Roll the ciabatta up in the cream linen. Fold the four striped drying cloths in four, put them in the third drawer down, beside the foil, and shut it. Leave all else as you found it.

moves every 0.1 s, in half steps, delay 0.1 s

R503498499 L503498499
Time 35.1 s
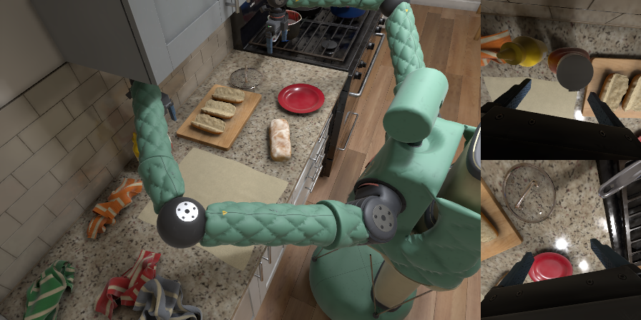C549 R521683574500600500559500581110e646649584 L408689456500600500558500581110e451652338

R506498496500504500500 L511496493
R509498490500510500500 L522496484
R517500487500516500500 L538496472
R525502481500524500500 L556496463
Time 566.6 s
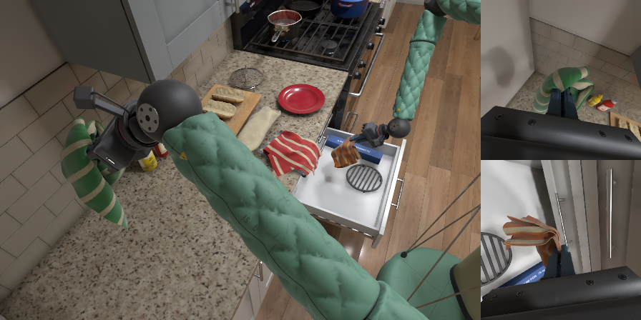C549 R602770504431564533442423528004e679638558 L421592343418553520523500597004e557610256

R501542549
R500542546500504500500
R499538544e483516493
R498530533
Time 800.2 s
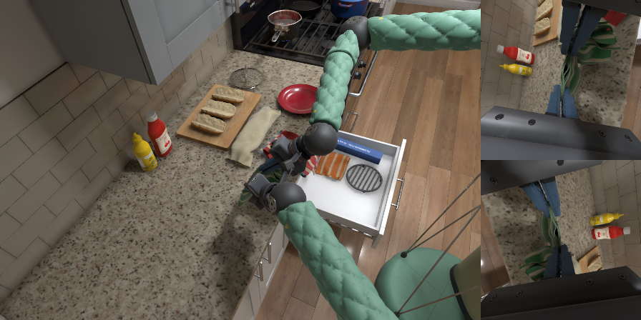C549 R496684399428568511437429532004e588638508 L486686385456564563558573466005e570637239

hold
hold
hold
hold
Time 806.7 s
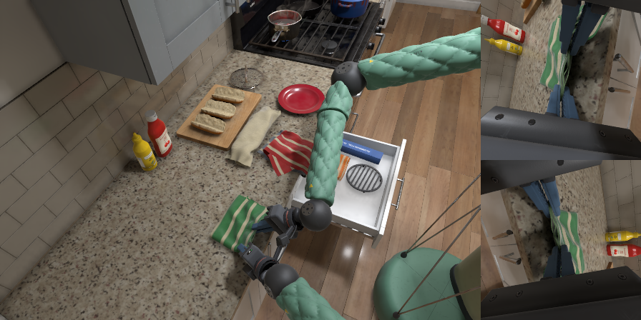C549 R488719368421559515446420527004e578659475 L477721353450555567549582470005e583646226

hold
hold
hold
R505500497501500503500 L506498500503500503500
R506502494504500508500 L510500495504500508500
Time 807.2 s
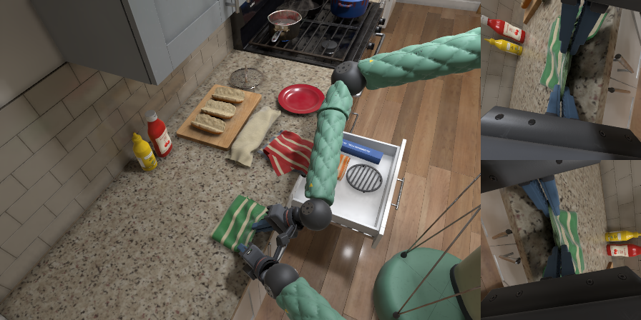C549 R488718368420559515446420527004e578659475 L477721353450555567549582470005e583646226

R508504488506500513500 L512504489506500513500
R512506483508500515500 L514504488508500515500
R515508480509500518500 L517504487510500516500
R516506482509500518500 L518504485511500518500
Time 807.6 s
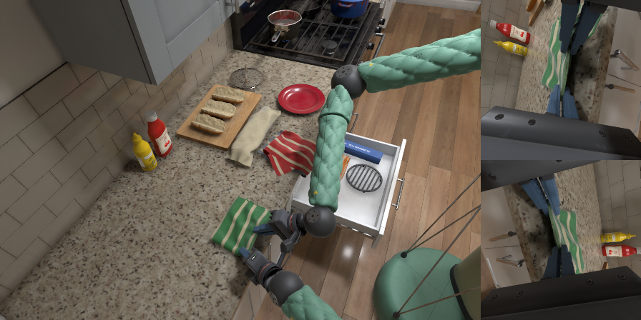C549 R490720365415550518454414523004e577662470 L479722350445546569541587474005e590654222

R516506482509500518500 L519506487511500518500
R516504482508500520500 L521506488510498520500
R519504485510500520500 L519502487512498521500
R519504485512500521500e495510465 L521502486512500521500
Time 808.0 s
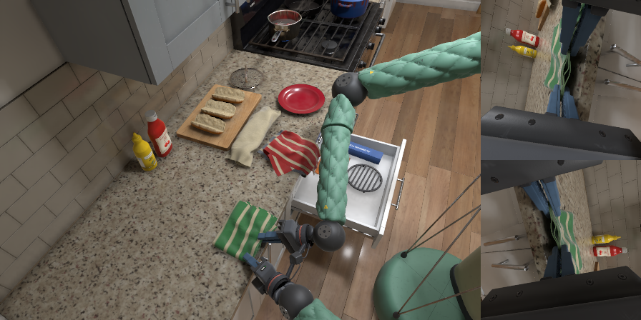C549 R493722361409537521466407517004e577665465 L482724346439533572529594482005e602667220

R520506483512500523500 L523504486512500521500
R522504484512500523500 L524504485510500520500
R524502485512500521500 L526506485508500520500
R521502486511500518500 L526508485507500517500
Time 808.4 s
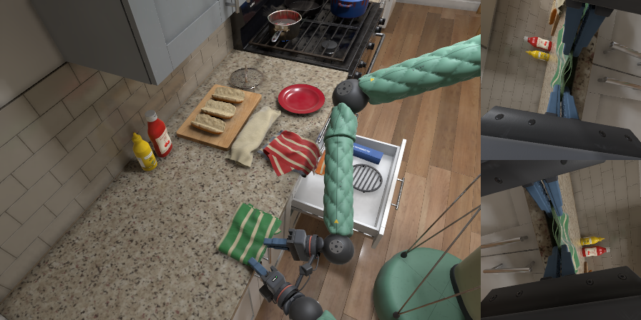C549 R497724357405520523482402507004e577668458 L486723343435515575512599491005e610675219

R518500491508500515500 L523508488506500513500
R513498494505500512500 L520508492504500508500
L516508495
R504498501 L514508496499500497500
